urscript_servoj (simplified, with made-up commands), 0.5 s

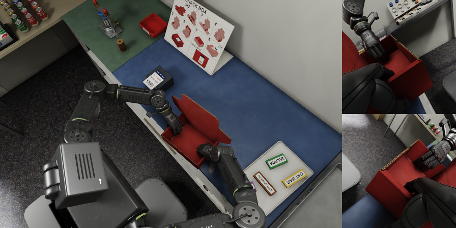R joints 89 35 -119 98 109 -38 -50, 454 -79 871, 3 -13 -99, -13 98 -14, 58, tips 12 5 104, 17 77 105, 4 74 107, -10 73 102, -23 74 92. L joints 55 53 -78 101 103 -55 -47, 422 135 874, -19 -6 -98, -11 99 -4, 23, tips 13 -24 103, 18 -59 105, 3 -61 105, -10 -62 102, -23 -59 92. Torso joints 764. Base. Camera 234 -277 1979, 20 40 -90, 75 -65 -12
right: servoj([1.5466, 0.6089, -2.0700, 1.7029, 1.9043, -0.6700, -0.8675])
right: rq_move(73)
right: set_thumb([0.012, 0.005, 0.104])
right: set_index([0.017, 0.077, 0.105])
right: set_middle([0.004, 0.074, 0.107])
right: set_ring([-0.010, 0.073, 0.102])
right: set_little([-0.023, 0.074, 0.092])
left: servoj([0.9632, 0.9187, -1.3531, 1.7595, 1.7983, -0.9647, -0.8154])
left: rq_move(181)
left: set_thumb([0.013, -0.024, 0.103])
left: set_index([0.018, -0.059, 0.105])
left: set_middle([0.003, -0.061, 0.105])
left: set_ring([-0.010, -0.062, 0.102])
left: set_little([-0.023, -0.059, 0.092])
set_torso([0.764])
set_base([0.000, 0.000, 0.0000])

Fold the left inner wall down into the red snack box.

right: servoj([1.5502, 0.5844, -2.0970, 1.6867, 1.8739, -0.6808, -0.8340])
right: rq_move(79)
right: set_thumb([0.012, 0.005, 0.105])
right: set_index([0.017, 0.073, 0.105])
right: set_middle([0.003, 0.073, 0.106])
right: set_little([-0.023, 0.075, 0.092])
left: servoj([0.9570, 0.9254, -1.3556, 1.7616, 1.7936, -0.9633, -0.8299])
left: rq_move(232)
left: set_thumb([0.015, -0.044, 0.097])
left: set_index([0.017, -0.044, 0.101])
left: set_middle([0.003, -0.054, 0.104])
left: set_ring([-0.010, -0.059, 0.102])
left: set_little([-0.023, -0.058, 0.091])
set_base([0.000, 0.000, -0.0003])
